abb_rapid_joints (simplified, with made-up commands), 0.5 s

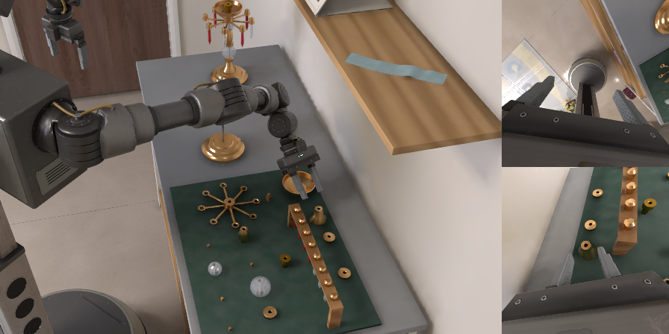R joints 86 24 -140 40 -83 1 41, 554 -591 89, -26 -67 -69, -93 36 0, 45. L joints 135 20 -102 130 -64 34 -157, 368 121 364, 0 0 -100, 0 -100 0, 110. Torso joints 764. Base. Camera -570 -1138 1312, 61 41 -68, 57 -82 1
T_ROB_R: MoveAbsJ [85.7,23.8,-139.5,40.2,-83.2,0.9,41.3], v10, fine, tool0;
T_ROB_R: g_MoveTo 45.0;
T_ROB_L: MoveAbsJ [134.7,20.2,-102.1,130.0,-64.5,34.3,-156.8], v10, fine, tool0;
T_ROB_L: g_MoveTo 110.0;
Set_torso [763.9];
Set_base [0.0,0.0,0.0];

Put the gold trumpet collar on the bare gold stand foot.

T_ROB_R: MoveAbsJ [81.9,25.2,-140.4,36.5,-79.2,1.1,39.3], v80, fine, tool0;
